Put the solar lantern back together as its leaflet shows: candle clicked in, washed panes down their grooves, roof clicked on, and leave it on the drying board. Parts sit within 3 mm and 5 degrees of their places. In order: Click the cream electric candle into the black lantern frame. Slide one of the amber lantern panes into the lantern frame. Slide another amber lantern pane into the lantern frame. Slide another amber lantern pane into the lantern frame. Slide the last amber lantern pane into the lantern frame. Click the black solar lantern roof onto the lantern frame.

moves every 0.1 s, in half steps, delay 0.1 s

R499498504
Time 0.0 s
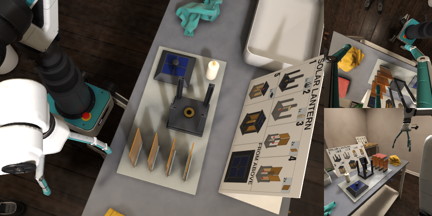C567 R450689300500600500538500593175t500404700i583548700m417548700e364624278

hold
R499498502
R498498499501500498500
R494498498503498499500e487520495
R493500495503498497500e481524494
R491500494504496495500e479530494
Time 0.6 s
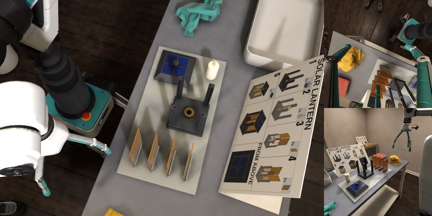C567 R449689300500600501537499593175t500404700i583548700m417548700e363625277

R492500493507496494500e475536492
R490502492507494494500e476542490
R490504492509492495500e474546490
R490508494509490493500e475556488
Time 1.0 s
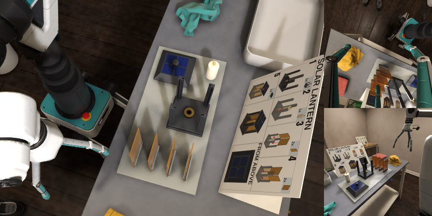C567 R448690298504600505535494594175t500404700i583548700m417548700e360629277

R493508495510488491500e475560488
R495510496510486491500e480566485
R498512499511484489500e486570486
R503514503513482490500e489570485
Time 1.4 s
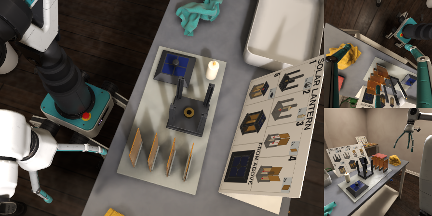C567 R447692297508599512527486595175t500404700i583548700m417548700e356638275

R508514507513478488500e496576483
R513516512512474487500e507574483
R519516516512470487500e514574482
R525514523510468487500e525568482
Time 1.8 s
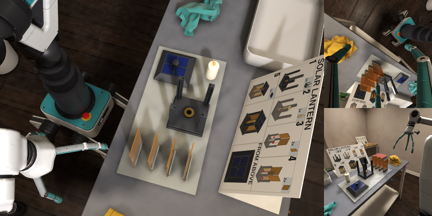C567 R448695299513597521513477597175t500404700i583548700m417548700e355650272

R531512530510466487500e531560482
R536510534508462486500e537556483
R539508537508460486500e543546483
R542504541505456487500
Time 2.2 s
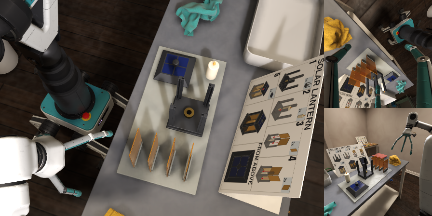C567 R454697303516594530490471595175t500404700i583548700m417548700e361662269

R542500545503454486500e560526485
R545498548499452487500e564512487
R545492550497452486500e565498489
R545488555494450487500e571494490
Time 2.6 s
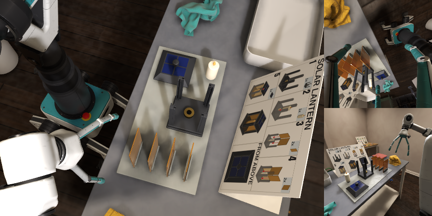C567 R461698311514592535463472588175t500404700i583548700m417548700e373670266

R542488551492450488500e572488492
R540486551489452489500e573482495
R537484547487452490500e568470497
R533482546484454491500e565462500
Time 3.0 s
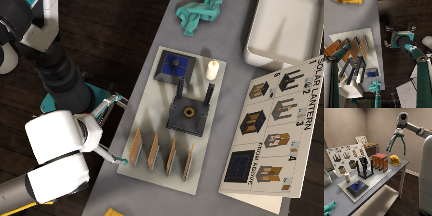C567 R468696319509593534437479575175t500404700i583548700m417548700e387669264

R529480542483456493500e561456503
R526480538481460494500e562458506
R523480533480462496500e557454508
R521480528480464496500e546446510
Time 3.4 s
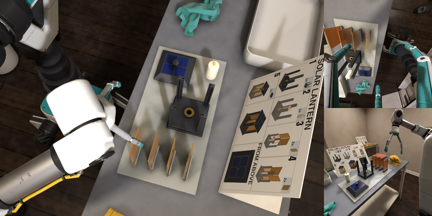C567 R473694325505596526419488557175t500404700i583548700m417548700e400661264

R516478524479466498500e542442513
R513480520479470498500e536446512
R510480517481474499500e529452514
R510482513483476500500e523456513
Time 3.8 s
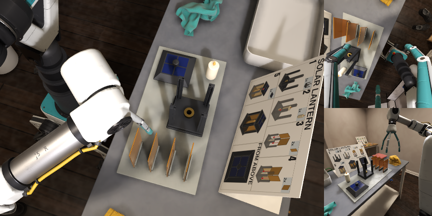C567 R476691328502599515409495541175t500404700i583548700m417548700e409652267

R507482509483480500500e518456514
R505486509485482500500e514462512
R506486507487486501500e511466511
R502488505489488500500e507474509
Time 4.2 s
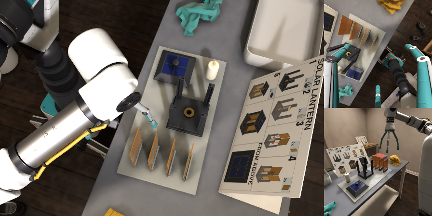C567 R478688329500600506404498530175t500404700i583548700m417548700e414643269

R501490503489492500500e502480505
R501492503494494500500e499486504
hold
hold
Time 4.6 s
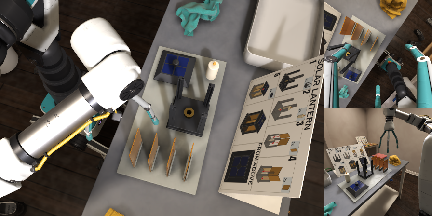C567 R478687328500600501403500525175t500404700i583548700m417548700e415639271

hold
R499498504498500499500
hold
R503498508t500504500i496498500m504498500
R513500516t500510500i491495500m509495500
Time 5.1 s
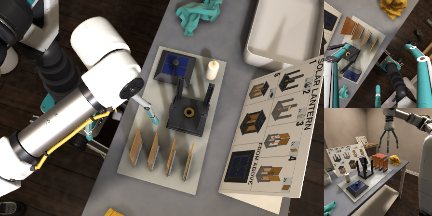C567 R478687329500600500403500525175t500404700i583548700m417548700e415638271

R529502529t500512500i490494500m510494500
R553506551t500511500i491494500m509494500
R573510570t500511500i490495500m509495500
R589514585t500511500i490495500m510495500
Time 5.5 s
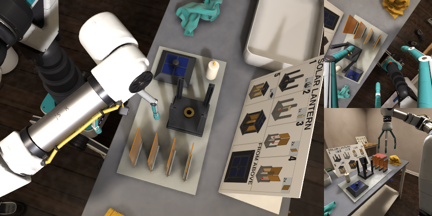C567 R483688332500600500403500525154t500417700i572541700m428541700e421637273

R595516592t500511500i490495500m510495500e605486560
R598514595t500511500i491494500m510494500e601486564
R598514595t500511500i491494500m509494500e597490569
R596514593t500511500i490494500m510494500e595498575
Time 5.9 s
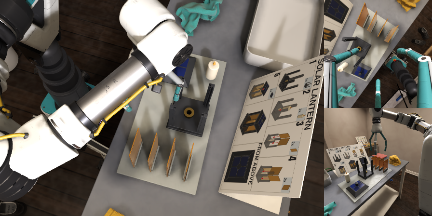C567 R499690347499600500403499525126t500431700i560535700m440535700e440634284

R596516593t500511500i490495500m510494500e589498579
R596516593t500510500i490495500m510495500
R596514593t500509499i489494499m511494499
R596514593t500501500i500499500m501500500
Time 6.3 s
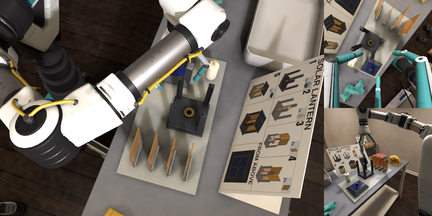C567 R516693363499600500403499525097t500445700i548528700m452527700e457633298

R598516593t500501500i500499500m500499500
R598516593i502501500m498501500
R593526591t500501500
R585544584
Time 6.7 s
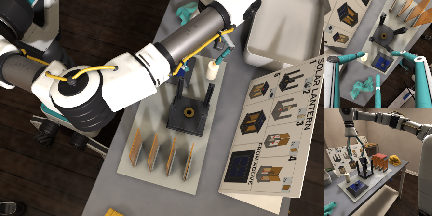C567 R533696378499600500403499525090t500448700i545526700m455526700e471634317

R571568570
R550590548
R528598526
R510592513
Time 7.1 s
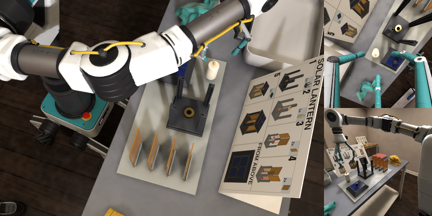C567 R546707391499600500403499525090t500449700i544526699m456526699e480641332

R502574505
R499550504
R497532501
hold
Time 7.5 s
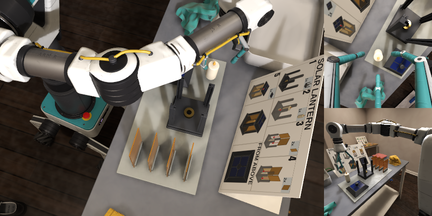C567 R548721392500600500403500525090t500449700i544526699m456526699e481648333

hold
R499500504
hold
hold
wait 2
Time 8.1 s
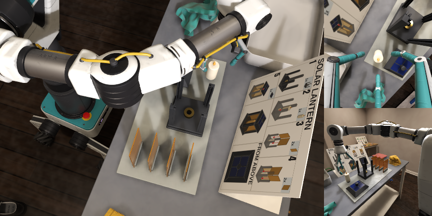C567 R548723392500600500403500525090t500449700i544526699m456526699e481649332

R499496504
R498496506
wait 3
R496514505t500502500i498499500m502499500
R493532506t500507500i494496500m506496500
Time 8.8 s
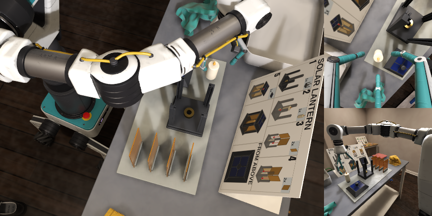C567 R548723392500600500403500525090t500449700i544526699m456526699e481649332

R493552506t500512500i489494500m511494500
R496558505t500512500i490494500m510494500
R498550506t500512500i490494500m510494500
R499536504500500500500t500512500i490494500m510494500
